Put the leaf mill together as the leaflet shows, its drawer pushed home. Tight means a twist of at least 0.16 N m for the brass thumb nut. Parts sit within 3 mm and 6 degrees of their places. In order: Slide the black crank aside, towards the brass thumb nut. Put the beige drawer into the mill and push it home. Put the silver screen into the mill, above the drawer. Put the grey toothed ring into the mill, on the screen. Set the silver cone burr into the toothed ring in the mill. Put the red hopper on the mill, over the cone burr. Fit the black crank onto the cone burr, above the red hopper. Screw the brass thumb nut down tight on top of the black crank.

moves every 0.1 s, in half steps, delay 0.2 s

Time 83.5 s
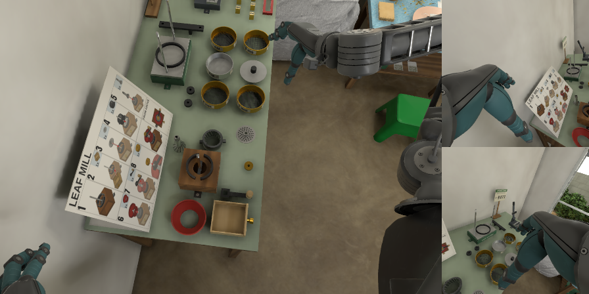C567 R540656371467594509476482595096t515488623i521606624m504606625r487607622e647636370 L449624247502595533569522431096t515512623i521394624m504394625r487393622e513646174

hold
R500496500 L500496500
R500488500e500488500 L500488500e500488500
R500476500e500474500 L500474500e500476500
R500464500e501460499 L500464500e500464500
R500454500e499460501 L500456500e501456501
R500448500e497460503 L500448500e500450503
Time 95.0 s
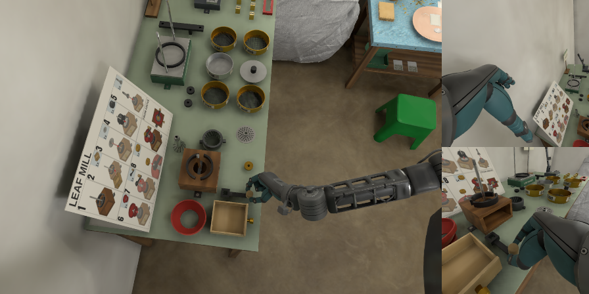C567 R529748310445582483471500596010t515529625i515564626m506544574r491540566e648683309 L449581247502595533569522431096t515512623i521394624m504394625r487393622e513604174

Rt501514495i502487495m500500497r500500497
Rm500500497r500500497
Rt501514496i502486496m500500497r500500497
Rm500500497r500500497
Rt501514496m500500497r500500497
Rm500500497r500501497
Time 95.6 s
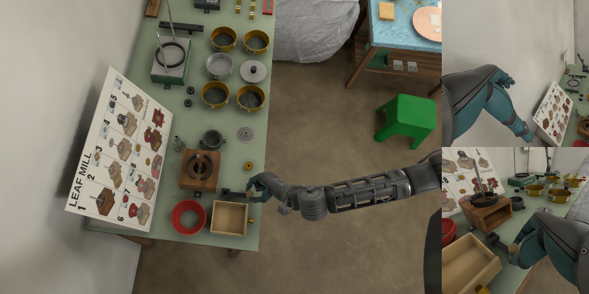C567 R529748310446582483471500596007t515531623i515562624m506544570r490540562e648683309 L449581247502595533569522431096t515512623i521394624m504394625r487393622e513604174

hold
R500498503t502515496m500500497r500501497
R498498507500492500500
R498498515500484500500m500500497r500501498
R497498524500474500500
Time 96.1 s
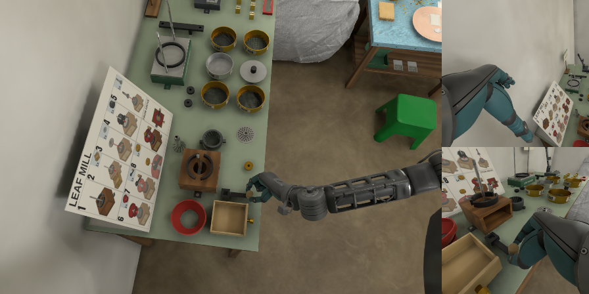C567 R529748310446582483470500595007t515531624i515562625m506544566r490542557e648683311 L449581247502595533569522431096t515512623i521394624m504394625r487393622e513604174

R494496527500468500500
R493496528500464500500e490470600
R491496529500464500500e482466604
R490498531500464500500e476462599
R488498529500466500500e469458594
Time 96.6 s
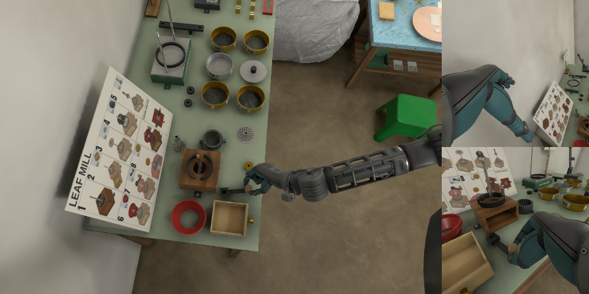C567 R528748316452582469446500584007t515531624i515562625m507544563r490542556e647676333 L449581247502595533569522431096t515512623i521394624m504394625r487393622e513604174

R488498529500466500500
R487498530500464500500
R486498529500464500500
R484496530500464500500
R484498530500464500500
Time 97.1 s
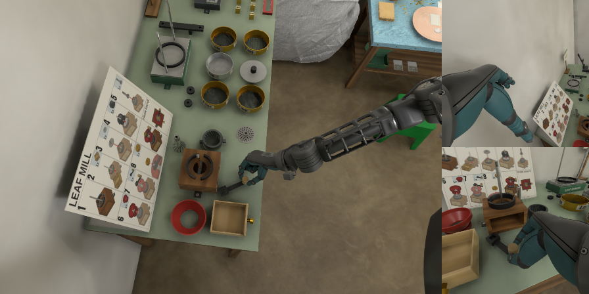C567 R525748323465582455421500562007t515531624i515562625m507544563r490542556e636664357 L449581247502595533569522431096t515512623i521394624m504394625r487393622e513604174

R484498530500466500500
R484498530500466500500
R484498533500466500500
R485498537500466500500
R489498536500468500500
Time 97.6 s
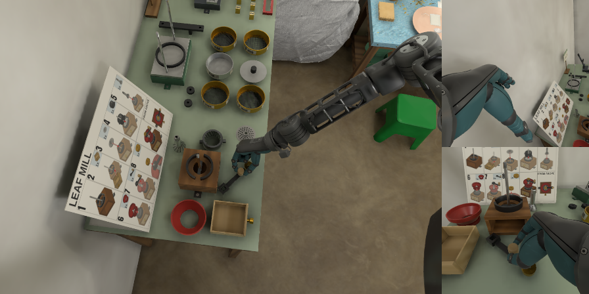C567 R522748331481582446405500533007t515531624i515562625m507544563r490542556e617649372 L449581247502595533569522431096t515512623i521394624m504394625r487393622e513604174

R491500538500468500500e445470514
R493502538500466500500
R496502538500470497500
R499502535500478497500
R500502521500486500500
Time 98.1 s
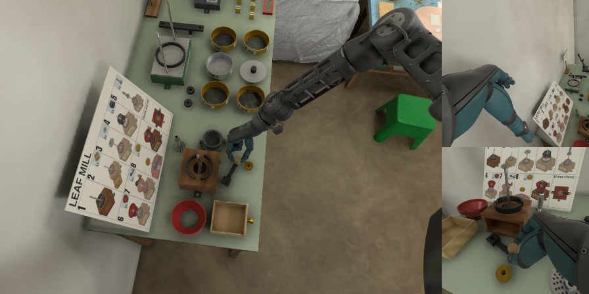C567 R520748341498582443400500502007t515531624i515562625m507544563r490542556e603642376 L449581247502595533569522431096t515512623i521394624m504394625r487393622e513604174

R502502506
hold
hold
Rt501512496i502488496m500501499r500501500
Rt500505499i501495499m500501500
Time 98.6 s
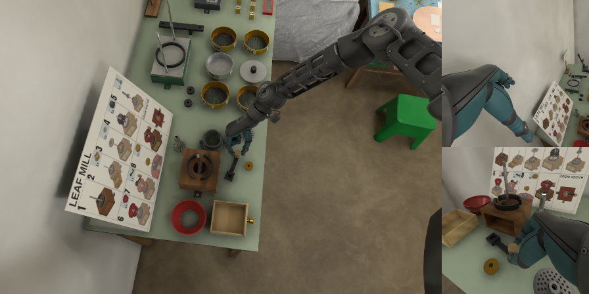C567 R520748345504582443400500494007t515531624i515562625m507545563r490543556e602643375 L449581247502595533569522431096t515512623i521394624m504394625r487393622e513604174

Rt500499500i500501500m500499500r500499500
Rt500497500i500503500m500499501r500499500
Rt500496500i500504500
Rt500491500i500508500m500500504r500499504
Rt500493500m500500506r500499505
Rm500499507r500500506
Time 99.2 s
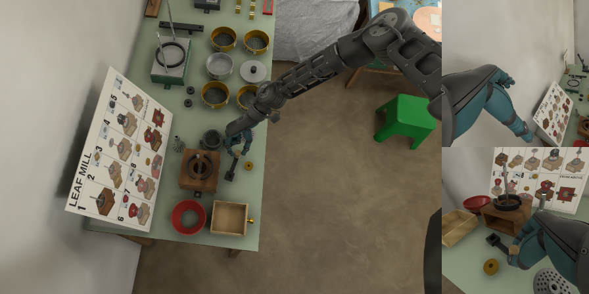C567 R520748345504582443400500494015t515526624i515568625m507544564r490542557e602643375 L449581247502595533569522431096t515512623i521394624m504394625r487393622e513604174

Ri500502500m500500506r500499506
Rm500500504
Rm500501503r500499503
hold
hold
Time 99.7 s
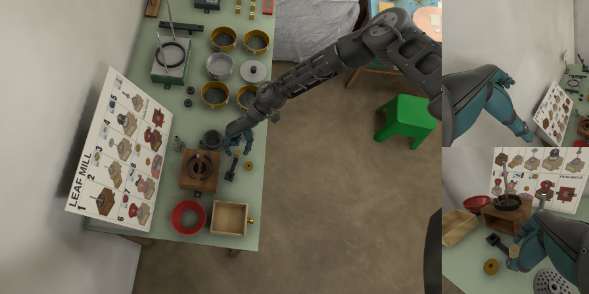C567 R520748345504582443400500494022t515521624i515573625m507544574r490540566e602643375 L449581247502595533569522431096t515512623i521394624m504394625r487393622e513604174

R501494507t500504500i500496500
R504488510
R507484502i500496500
R511486488500502500500t501507499i501493499m500500499r500500499
R509490484499506499500t500501500i500499500m499500500r500500501
R509492484497510497500t501508499i501492498m500500499r500500499
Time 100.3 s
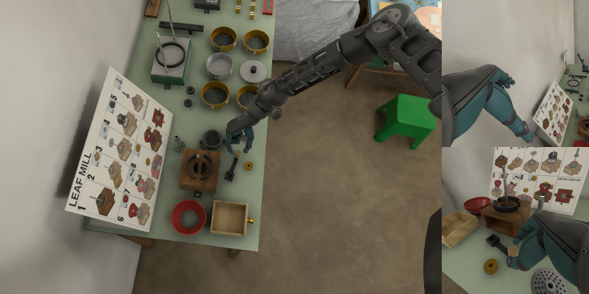C567 R521745345503583444400500494015t515526624i516568625m507544574r490540566e603640377 L449581247502595533569522431096t515512623i521394624m504394625r487393622e513604174

R510492478496518496500t499497501i499502501m500500501r500500501
R513492472495526494500i499503501
R513490467493532493500
R515490465493534493500
R513492464493532493500
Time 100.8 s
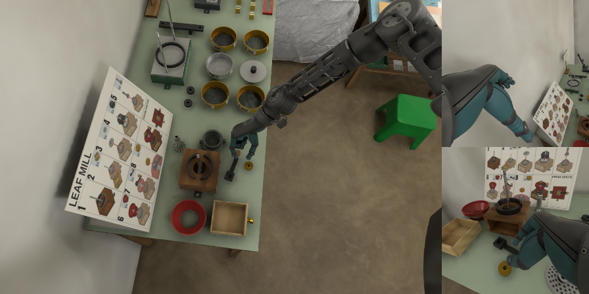C567 R524743338496580440401505514015t515526624i515568626m506544574r490540566e609637378 L449581247502595533569522431096t515512623i521394624m504394625r487393622e513604174

R515494465493528493500
R513494464492530494500
R515494463493532493500
R518494463493534493500
R513492464493536493500
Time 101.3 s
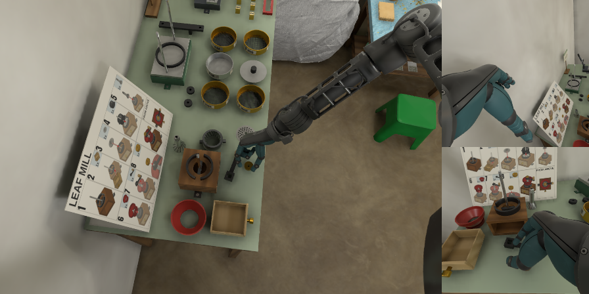C567 R528740329483577439410514542016t515525624i515568626m506544574r490540566e622643374 L449581247502595533569522431096t515512623i521394624m504394625r487393622e513604174

R515494463493536493500
R514494461493534493500
R515494463493534493500
R514494461493534493500
R515496460493536493500
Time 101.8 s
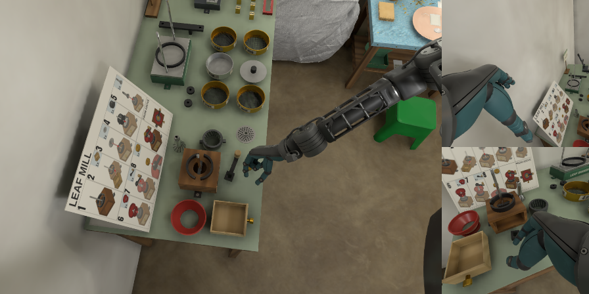C567 R531738319469575442430523567016t515525624i515568626m506544574r490540566e638656363 L449581247502595533569522431096t515512623i521394624m504394625r487393622e513604174

R515496460493536493500e535548434
R514496458493534493500e529544434
R512496460493534493500
R514496458492534491500
R515496460492534491500
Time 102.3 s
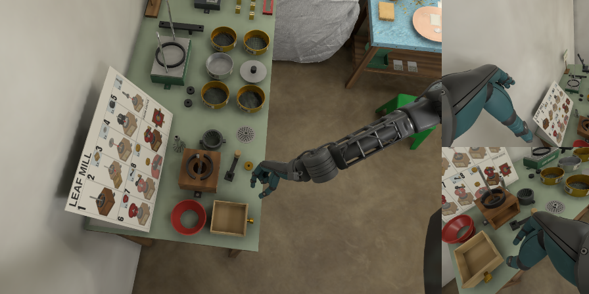C567 R534737309456575450457532585016t515525624i515568626m506544574r490540566e647669344 L449581247502595533569522431096t515512623i521394624m504394625r487393622e513604174

R515498460493534493500
R514498458493536493500e511532418
R514498458493536493500
R512500460493534493500
R514502458493532493500
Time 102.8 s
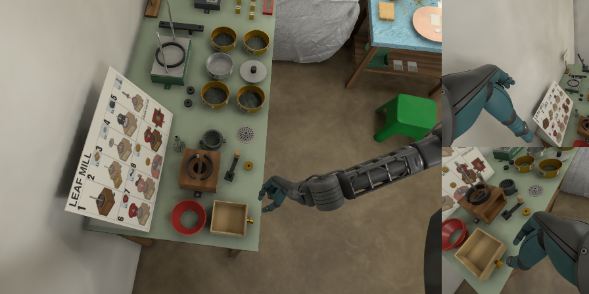C567 R537735298447575461489540591016t515525624i515568626m506544574r490540566e651678322 L449581247502595533569522431096t515512623i521394624m504394625r487393622e513604174

R511502461493528493500e493516444
R510502467498520494500e489512478
R509502474e490506498
R505502482499502499500e496502504
hold
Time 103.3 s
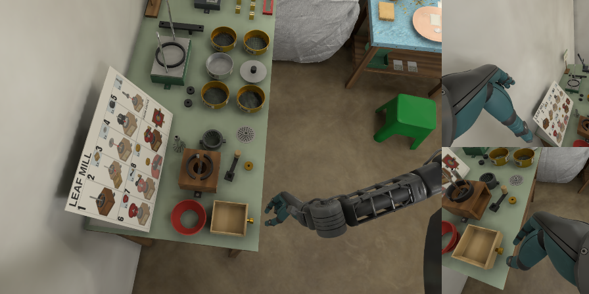C567 R540736289443577470511543590016t515525624i515568626m506544574r490540566e650682310 L449581247502595533569522431096t515512623i521394624m504394625r487393622e513604174

hold
R499502501
R486516502
R469528504
R454532506
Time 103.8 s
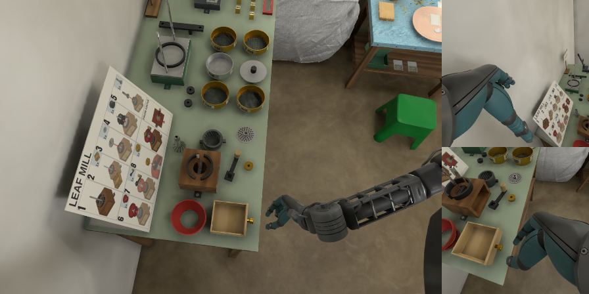C567 R540737288444577469511544589016t515525624i515568626m506544574r490540566e649682311 L449581247502595533569522431096t515512623i521394624m504394625r487393622e513604174

R453528507e456522496
R467524505e464516508
R481522503e475508514
R491524502e485504510
R496524501e491502502
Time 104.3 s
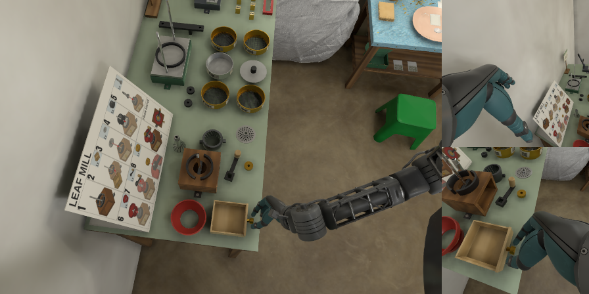C567 R530745290444577469511544589016t515525624i515568626m506544574r490540566e639687311 L449581247502595533569522431096t515512623i521394624m504394625r487393622e513604174

R500516500e497502500
hold
hold
R500500500
Rt500506500i500494500
hold
